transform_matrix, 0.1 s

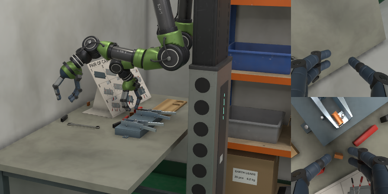R 334 -180 849, -14 14 -98, 48 87 6, 32, tips 0 -25 146, 12 24 147, -12 24 147. L 411 295 1021, 25 6 -97, 60 78 20, 34, tips 0 26 146, 12 -25 147, -12 -25 147. Base. Camera -620 1828 1549, 39 -88 -28, -92 -40 0
right matrix: -0.866 0.482 -0.138 0.334 0.464 0.874 0.143 -0.180 0.189 0.060 -0.980 0.849; gripper: 0.032; thumb: 0.000 -0.025 0.146; index: 0.012 0.024 0.147; middle: -0.012 0.024 0.147
left matrix: -0.760 0.598 0.253 0.411 0.629 0.775 0.058 0.295 -0.161 0.203 -0.966 1.021; gripper: 0.034; thumb: 0.000 0.026 0.146; index: 0.012 -0.025 0.147; middle: -0.012 -0.025 0.147
base: 0.000 0.000 0.000

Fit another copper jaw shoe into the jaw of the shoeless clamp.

right matrix: -0.866 0.482 -0.137 0.334 0.464 0.874 0.143 -0.181 0.188 0.060 -0.980 0.830; thumb: 0.000 -0.026 0.145
left matrix: -0.760 0.598 0.253 0.411 0.629 0.775 0.057 0.295 -0.162 0.203 -0.966 1.021; middle: -0.012 -0.026 0.147
